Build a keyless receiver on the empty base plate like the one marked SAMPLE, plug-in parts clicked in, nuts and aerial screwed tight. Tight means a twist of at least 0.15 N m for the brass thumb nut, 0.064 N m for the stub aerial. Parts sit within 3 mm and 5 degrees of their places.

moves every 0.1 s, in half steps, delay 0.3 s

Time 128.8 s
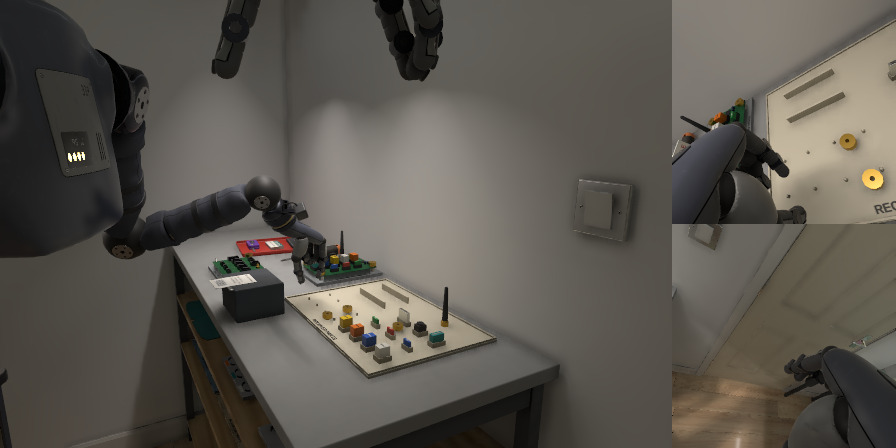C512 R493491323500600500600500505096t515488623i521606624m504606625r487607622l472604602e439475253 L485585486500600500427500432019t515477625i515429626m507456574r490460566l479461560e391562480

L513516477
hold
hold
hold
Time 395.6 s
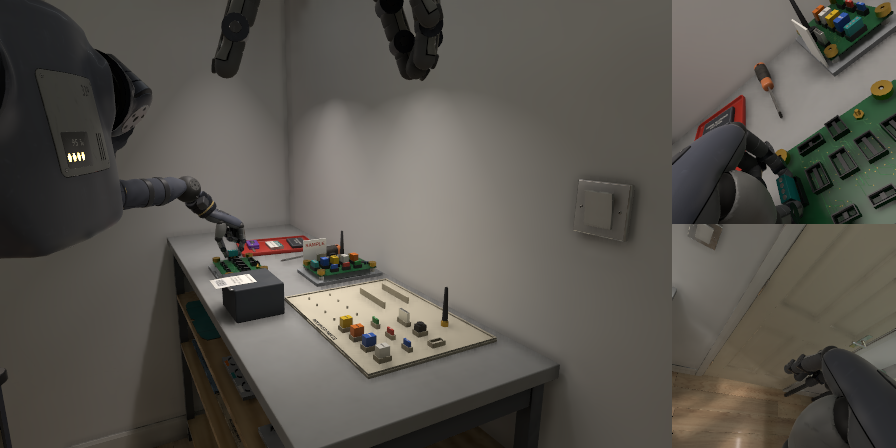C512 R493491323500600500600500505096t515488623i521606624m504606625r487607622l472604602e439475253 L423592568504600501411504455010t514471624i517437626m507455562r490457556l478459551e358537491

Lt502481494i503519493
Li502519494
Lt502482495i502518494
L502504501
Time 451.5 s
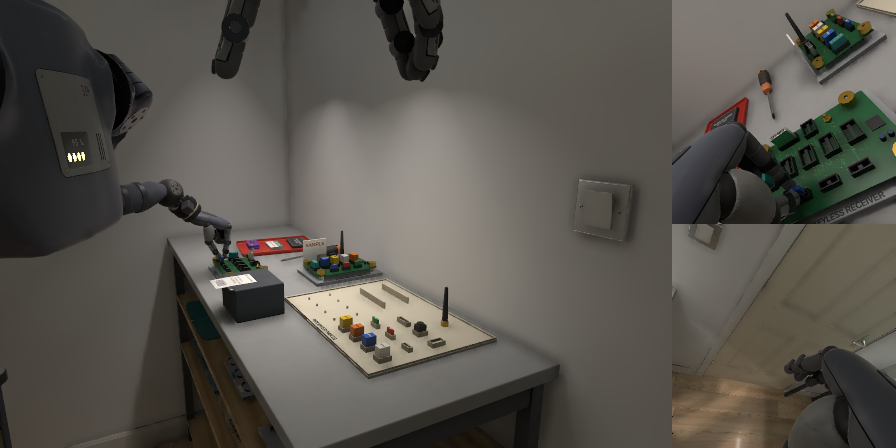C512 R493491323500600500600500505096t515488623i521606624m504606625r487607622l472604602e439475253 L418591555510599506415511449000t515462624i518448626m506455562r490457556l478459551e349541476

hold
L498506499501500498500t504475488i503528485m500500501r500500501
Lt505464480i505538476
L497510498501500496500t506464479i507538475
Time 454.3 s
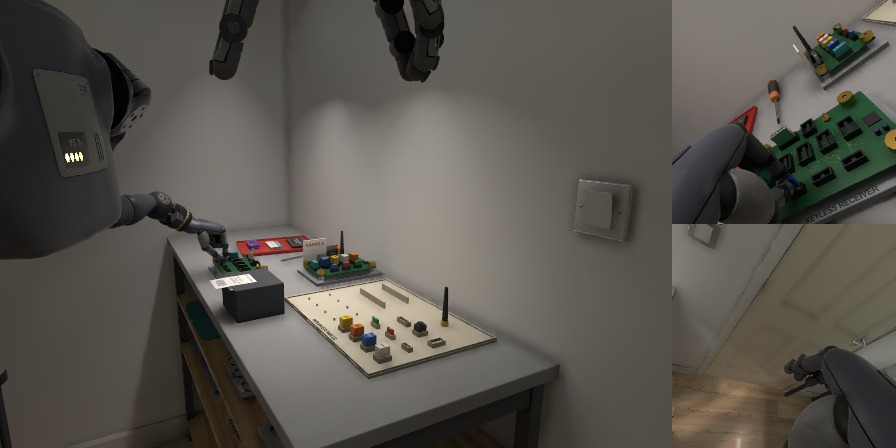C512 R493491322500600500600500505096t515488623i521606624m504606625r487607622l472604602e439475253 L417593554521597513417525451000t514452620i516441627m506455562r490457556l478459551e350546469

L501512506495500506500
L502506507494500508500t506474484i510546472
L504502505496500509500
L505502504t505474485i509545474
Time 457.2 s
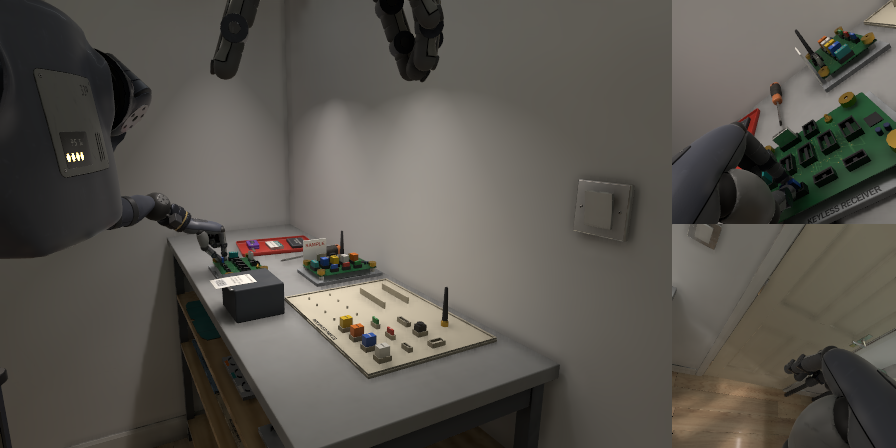C512 R493491322500600500600500505096t515488623i521606624m504606625r487607622l472604602e439475253 L417592554524596515417528451000t514455621i516443627m506455563r490457556l478459551e350547467

L494526501
Lt506472484i510546472
hold
hold
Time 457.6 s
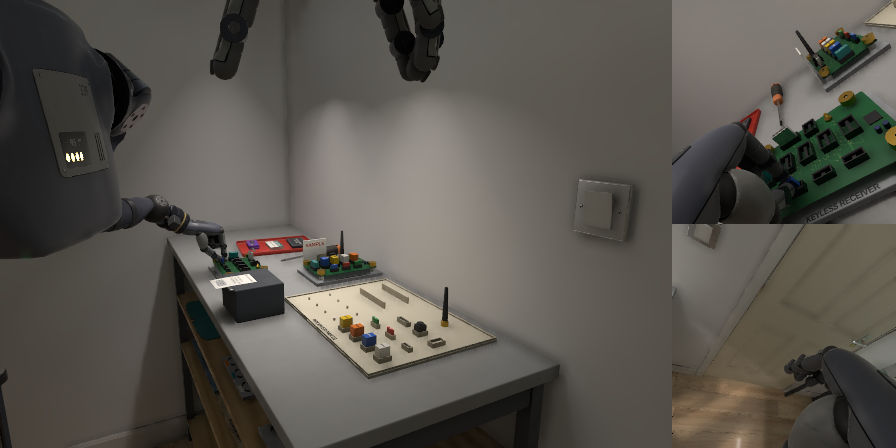C512 R493491322500600500600500505096t515488623i521606624m504606625r487607622l472604602e439475253 L416593554525596516418529452000t514453620i516442627m506455562r490457556l478459551e351547467

L496522502499500502500t506472483i510547471
L495522504
L495526504498500499500
L493528502
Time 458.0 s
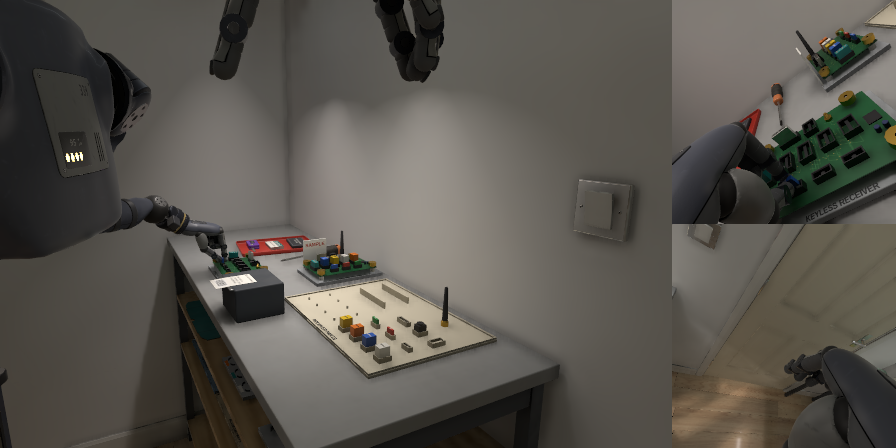C512 R493491322500600500600500505096t515488623i521606624m504606625r487607622l472604602e439475253 L416593554526595516418530452000t514452620i516441627m506455562r490457556l478459551e351548466

hold
hold
L499520502
L501516498496500505500
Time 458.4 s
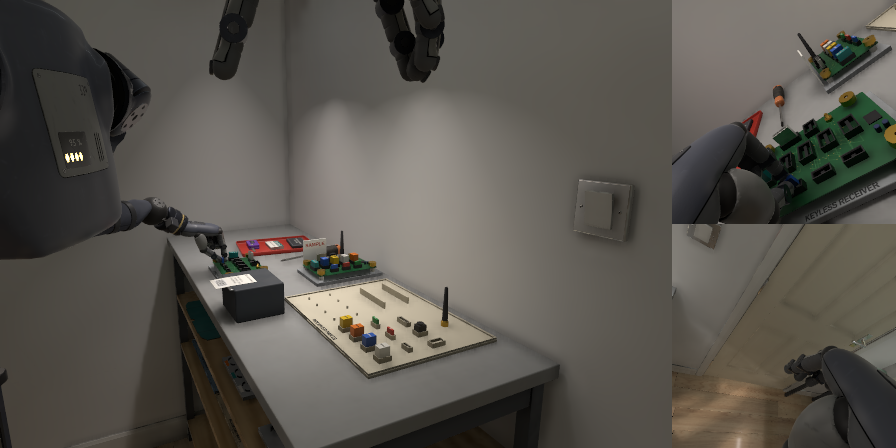C512 R493491322500600500600500505096t515488623i521606624m504606625r487607622l472604602e439475253 L416593554527595516418532452000t514451620i516440627m506455562r490457556l478459551e351548466

L501520498498500503500
L498526499
L497526498
hold
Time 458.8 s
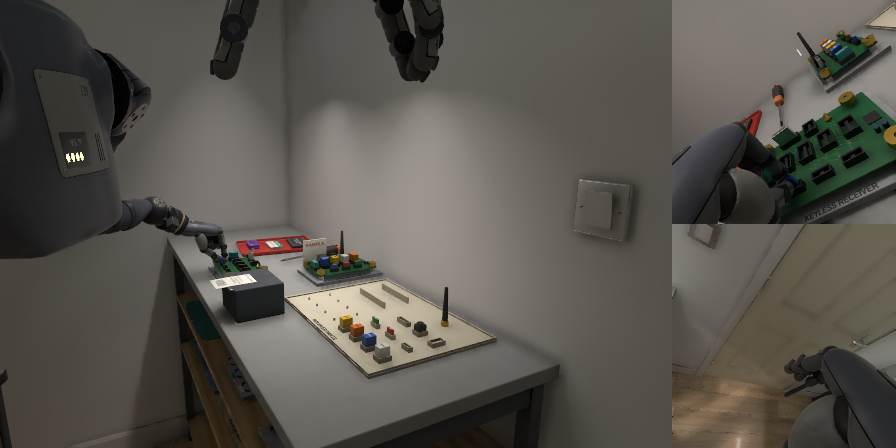C512 R493491322500600500600500505096t515488623i521606624m504606625r487607622l472604602e439475253 L416593554527595516418531452000t514452620i516440627m506455562r490457556l478459551e351548466

hold
hold
L499518502
L500510503t506475485i510547473
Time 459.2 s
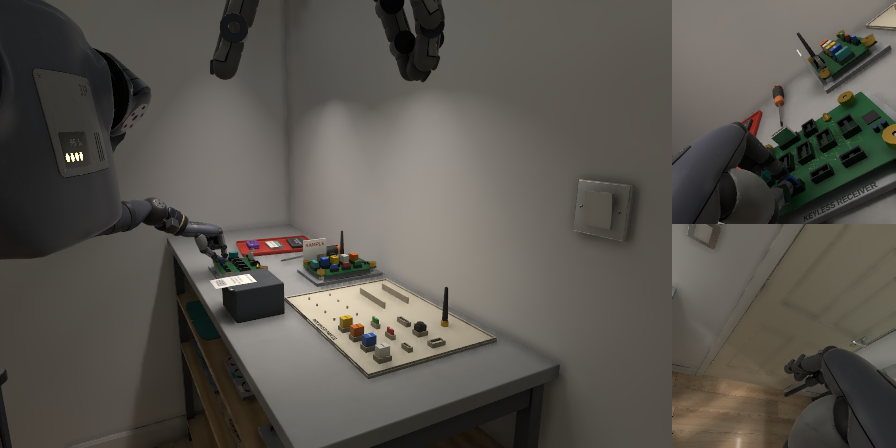C512 R493491322500600500600500505096t515488623i521606624m504606625r487607622l472604602e439475253 L416594554527595517418532452000t514451620i516440627m506455562r490457556l478459551e351549465

L503504502t506476486i510546474
L503500502
Lt505476486i509544475
Li509543476
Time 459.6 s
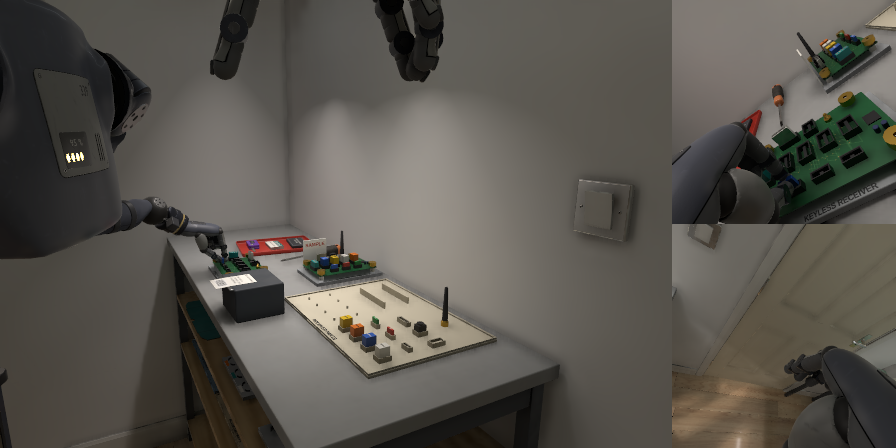C512 R493491322500600500600500505096t515488623i521606624m504606625r487607622l472604602e439475253 L416593554526595516418531451000t514452620i516441627m506455562r490457556l478459551e351548466

hold
Lt505476486i508542477
L502502501t505478488i508540479
L503500502496500505500t504482491i506535483
L506498502496500509500t504485493i506532486
L504498501496500509500t503486494i505528488
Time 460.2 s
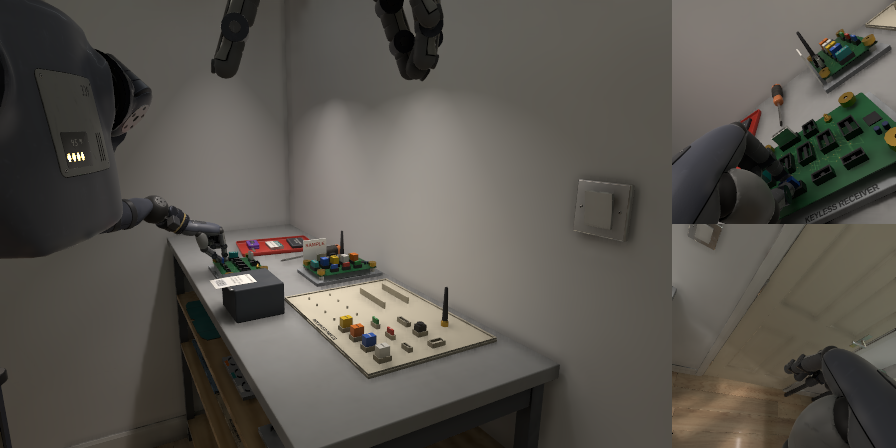C512 R493491323500600500600500505096t515488623i521606624m504606625r487607622l472604602e439475253 L417593554526595515418530451000t514453621i516441627m506455562r490457556l478459551e351548466

L503498502495500506500t503486494i504526489
Lt503486494i504524490
Lt503487494i504522491
Lt502487495i502522492
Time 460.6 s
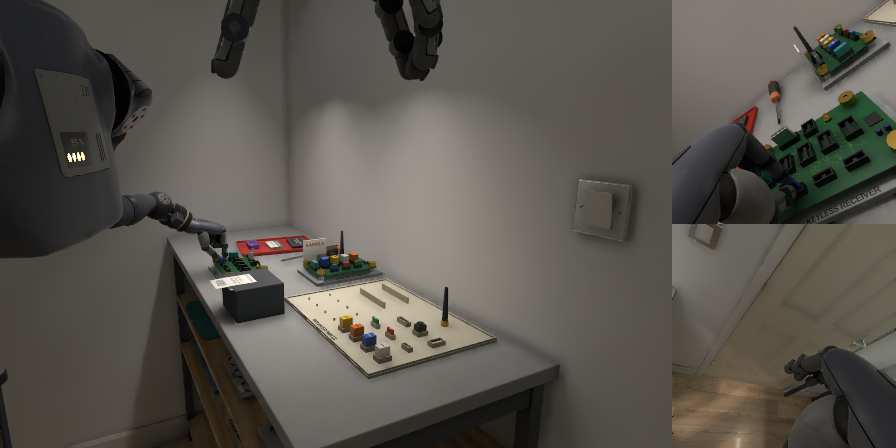C512 R493491323500600500600500505096t515488623i521606624m504606625r487607622l472604602e439475253 L417593554521597512417524450000t514456622i516443627m506455562r490457556l478459551e350545469

Lt502488495i503521492
L501500498t502488496i501519493
L504500498t501489496i498517493
L502498501t502490496i502515494
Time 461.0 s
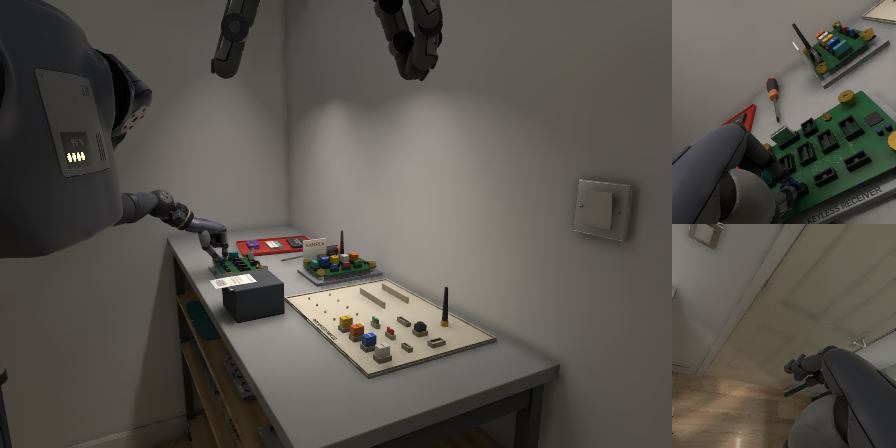C512 R493491323500600500600500505096t515488623i521606624m504606625r487607622l472604602e439475253 L417592555520597512416523450000t515457622i521444627m506455562r490457556l478459551e350545470

L502498501t503490496i502514495
hold
Lt503491497i502514496
Li502513496
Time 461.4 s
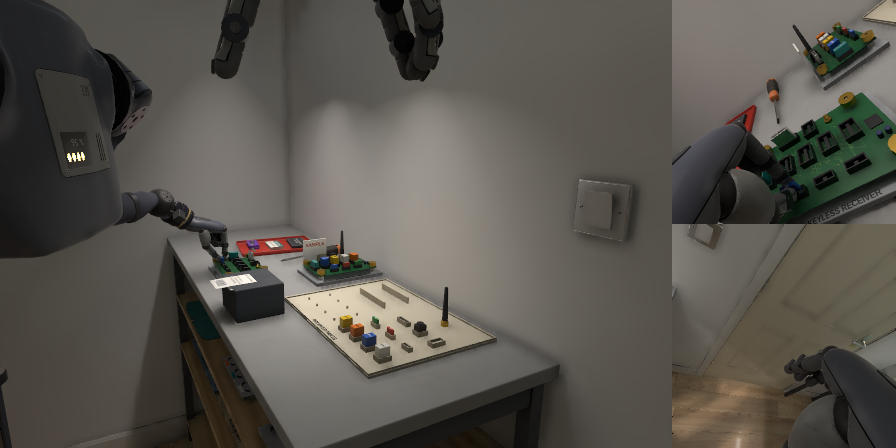C512 R493491322500600500600500505096t515488623i521606624m504606625r487607622l472604602e439475253 L417592555520597512416523450000t513458622i516444627m506455562r490457556l478459551e350545470

Lt504485494i503516494m500500501r499500500
L500506500501500498500t505474487i505526489m500501502r500500501l500500501
L497510500502500497500t507466480i507531483
L496514499504500495500t507466480i506532483m501500500
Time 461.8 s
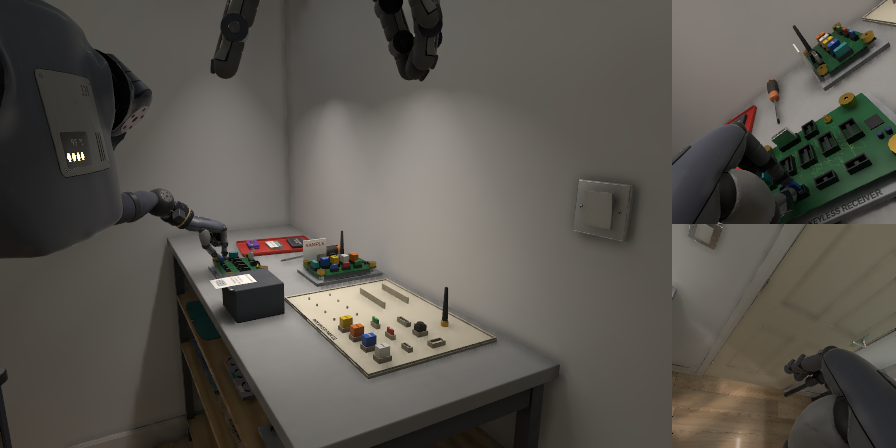C512 R493491322500600500600500505096t515488623i521606624m504606625r487607622l472604602e439475253 L417592554520597512416523450000t514459623i516445626m506455562r490457556l478459551e349545470

L496516499m500499499r500500499
L496514499501500498500t506472485i507535482l500500499
hold
hold
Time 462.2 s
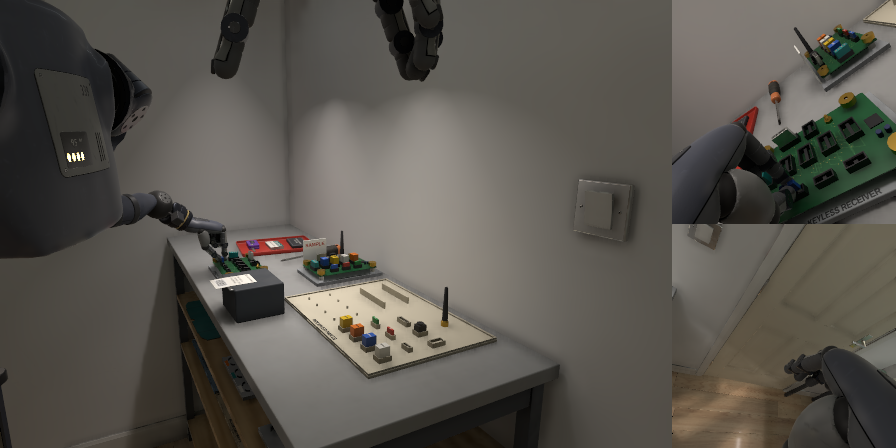C512 R493491322500600500600500505096t515488623i521606624m504606625r487607622l472604602e439475253 L417592554523596514417527451000t513455621i516443627m507455564r490457557l478459552e350546468

L497518500498500499500t508468481i508539479
L496522499500500497500t508466478i508541476
L494526498502500497500t508468480i509541476
L494530498501502498500i509542475
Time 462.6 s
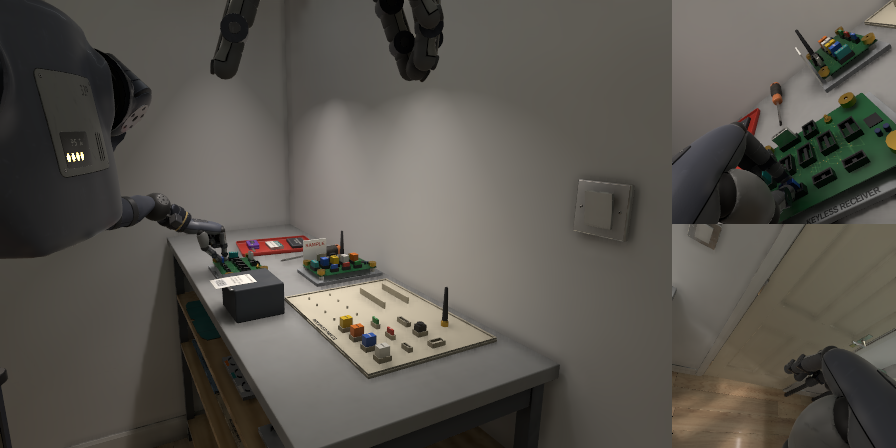C512 R493491322500600500600500505096t515488623i521606624m504606625r487607622l472604602e439475253 L417592554524596515417528451000t513455621i516443627m506455563r490457556l478459551e350547467

Lt507472483i510546472
hold
hold
L497518500t507473485i510545473
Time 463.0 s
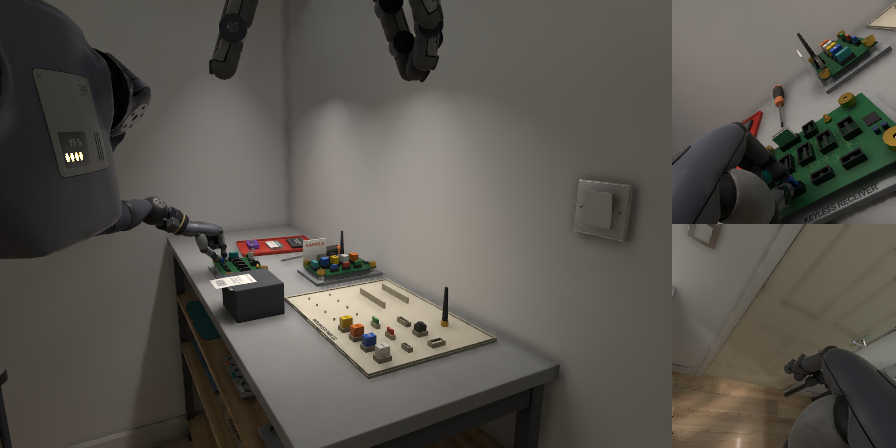C512 R493491322500600500600500505096t515488623i521606624m504606625r487607622l472604602e439475253 L417593554527595517418532452000t513453620i516441627m506455563r490457556l478459551e351548465

L499512502t506475486i509544475
L500506503t506476487i509543476
L502502501498500503500i509541477
L502502501498500503500
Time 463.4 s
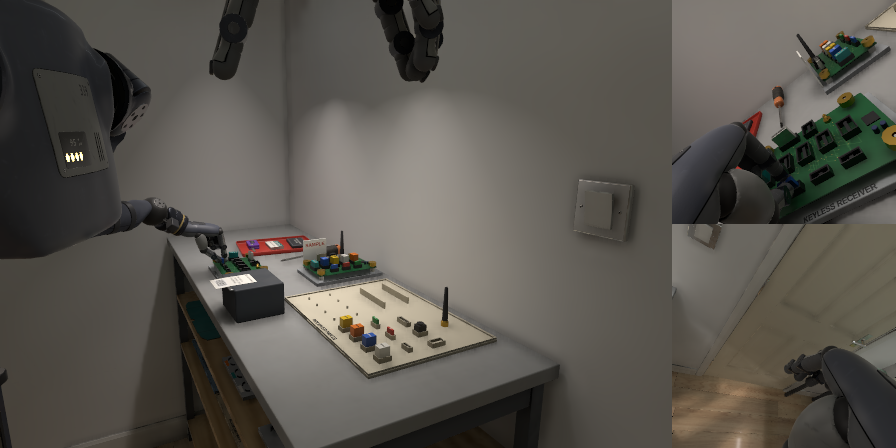C512 R493491322500600500600500505096t515488623i521606624m504606625r487607622l472604602e439475253 L417593554527595517418532452000t513453620i516441627m506455563r490457556l478459551e351548465

Lt506476487i508539479
hold
hold
L502502501496500505500t505481490i507533484
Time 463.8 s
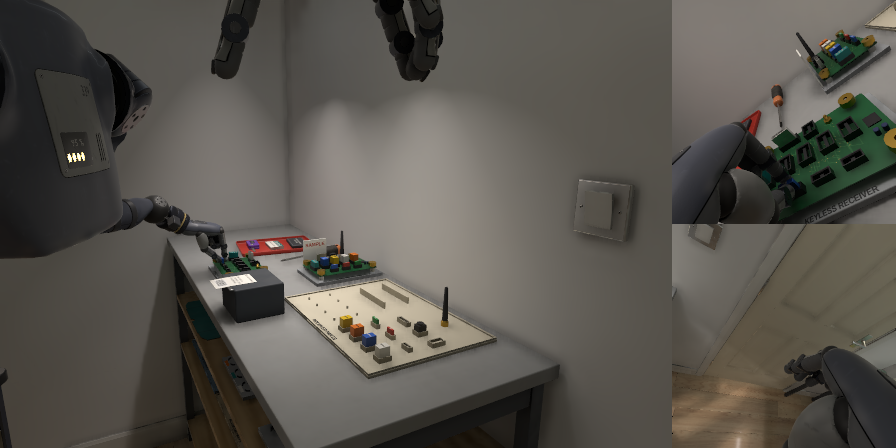C512 R493491323500600500600500505096t515488623i521606624m504606625r487607622l472604602e439475253 L417593554526595515418530452000t513455621i516443627m506455563r490457556l478459551e350548466

L503500502494500508500t504484493i505529487
L503500502496500509500t504487495i505525490
L502500501497500508500t504488495i504522491
Lt503489496i503520493
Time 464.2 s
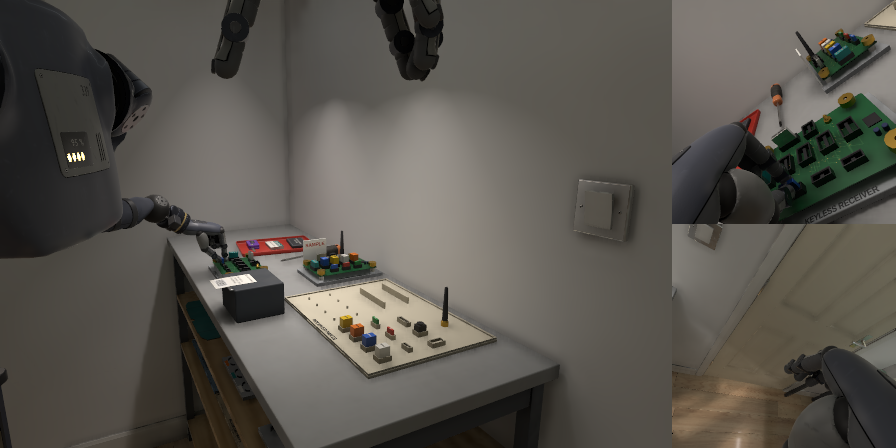C512 R493491323500600500600500505096t515488623i521606624m504606625r487607622l472604602e439475253 L417593554524596515417528451000t513455621i516443627m506455563r490457556l478459551e350547467

L500502500499500502500t503489496i503519493
Lt503490497i503518494
Li503517494
Lt503492497i503514495
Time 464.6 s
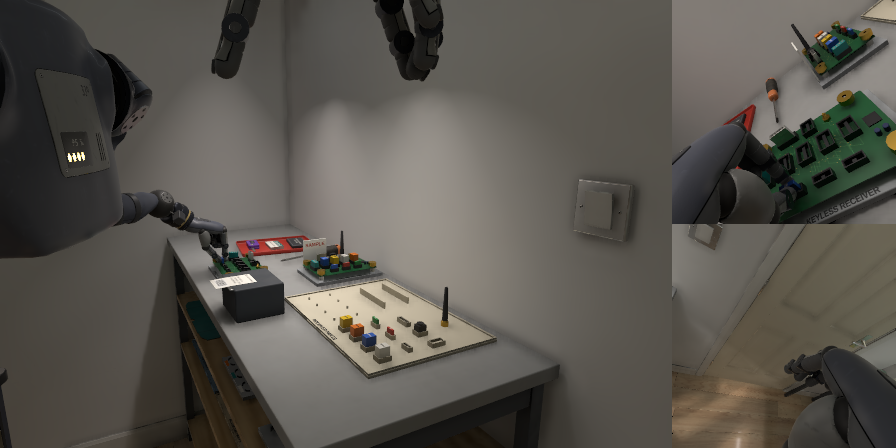C512 R493491323500600500600500505096t515488623i521606624m504606625r487607622l472604602e439475253 L417593554519597512416523450000t513457622i516444627m506455563r490457556l478459551e349545470

L502502501499500502500t502494498i502511496
L502502501496500505500t502496499i501510497
Lt502498499i501509497m500501501r499500501l501500501
L502500501t502499500i501508498m500501502r500500502l501500502
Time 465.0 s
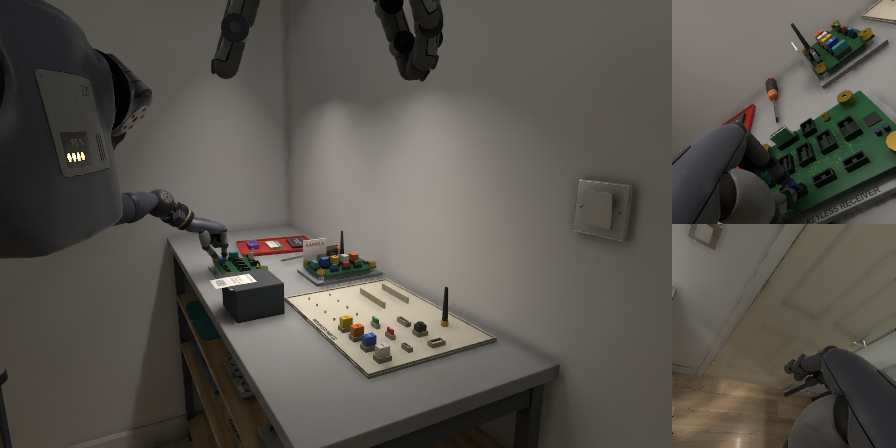C512 R493491323500600500600500505096t515488623i521606624m504606625r487607622l472604602e439475253 L417592554519597512416522450000t514458623i517444627m506455563r490457556l478459551e349545470

L502502501499500502500t502499500i501507498m500501503r500501503l501501503
Lm500501503r500501503
Lt501498500m500501503r500501503l501501502
Lt501498500m500500503l500500502
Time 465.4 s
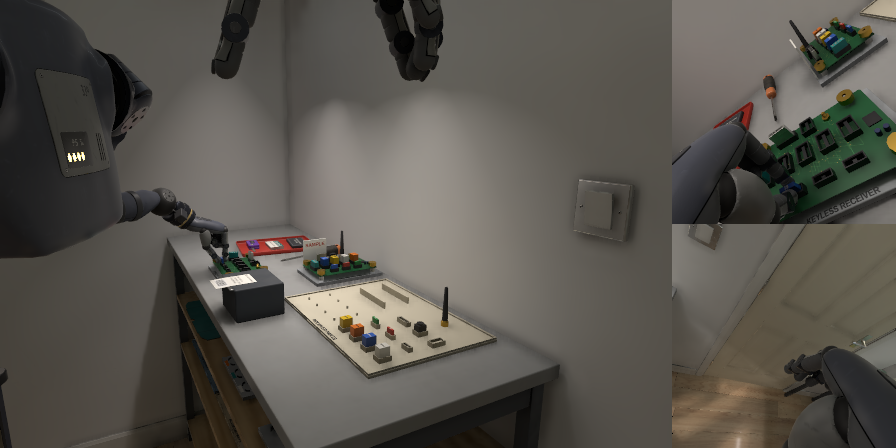C512 R493491323500600500600500505096t515488623i521606624m504606625r487607622l472604602e439475253 L418592555517598510416520450000t514460623i516445627m506456564r490457557l478459552e349544471

Li501505499r500501502l500500502
Lm500500502
Lt501499499r500500501
L500498500499500502500m500500502r500500501l501501501
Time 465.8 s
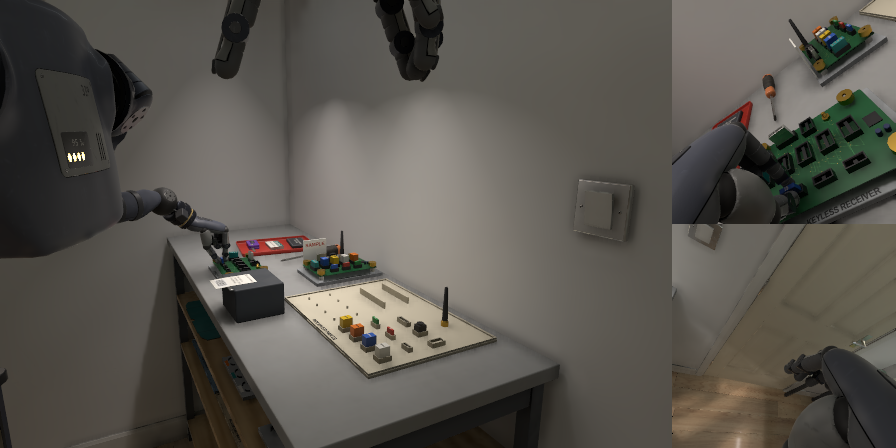C512 R493491323500600500600500505096t515488623i521606624m504606625r487607622l472604602e439475253 L418593555516598510416519450000t514462624i516445626m506456568r490459560l479460555e349544471

L502496501498500503500
L502494501498500506500r500500501
L502490501498500506500i500504499m500500501r500500501l500500501
Lt500498500
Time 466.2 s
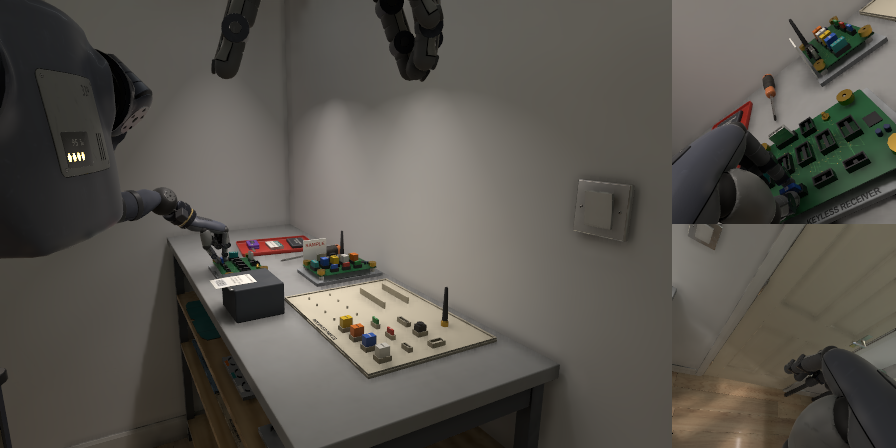C512 R493491323500600500600500505096t515488623i521606624m504606625r487607622l472604602e439475253 L418592555516598509415518450000t514463624i516446626m506456570r490459562l479460556e349543472

Lr500500501
hold
hold
L503500500496500505500t501495499
